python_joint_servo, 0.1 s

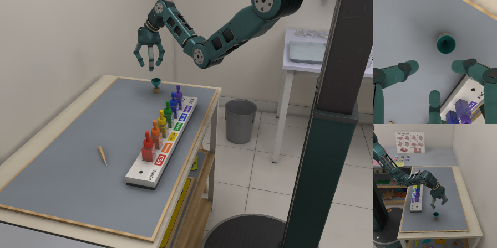R joints 29 42 79 21 -85 155, 587 -237 156, 1 3 -100, -100 -2 -1, 56, tips 0 -36 153, 31 18 152, -31 18 153. Torso joints 675. Base. Camera -29 949 706, 30 -79 -54, -93 -36 -1
arm.servo_j([0.514, 0.737, 1.379, 0.358, -1.492, 2.710])
arm.gripper.move(0.056)
arm.move_thumb(0.000, -0.036, 0.153)
arm.move_index(0.031, 0.018, 0.152)
arm.move_middle(-0.031, 0.018, 0.153)
torso.move(0.675)
base.move(0.000, 0.000, 0.000)

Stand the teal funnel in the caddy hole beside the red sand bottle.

arm.servo_j([0.558, 0.734, 1.237, 0.336, -1.357, 2.661])
arm.gripper.move(0.055)
arm.move_index(0.031, 0.018, 0.153)
arm.move_middle(-0.031, 0.017, 0.152)
